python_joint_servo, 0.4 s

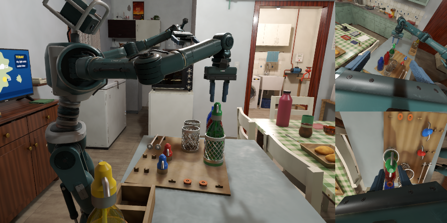R joints 91 55 -70 67 -98 110 115, 526 -438 271, -1 0 -100, -97 25 1, 37. L joints 104 13 -71 37 -39 80 -58, 596 -9 500, -4 -93 -37, -100 4 0, 110. Torso joints 479. Base. Camera 37 -1167 421, 35 91 -23, 93 -36 2
right.servo_j([1.583, 0.956, -1.221, 1.169, -1.713, 1.911, 2.009])
right.gripper.move(0.037)
left.servo_j([1.820, 0.228, -1.239, 0.651, -0.676, 1.401, -1.021])
left.gripper.move(0.110)
torso.move(0.479)
base.move(0.000, 0.000, 0.000)

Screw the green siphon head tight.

right.servo_j([1.592, 0.959, -1.237, 1.170, -1.703, 1.902, 1.070])
left.servo_j([1.820, 0.227, -1.239, 0.650, -0.676, 1.402, -1.021])
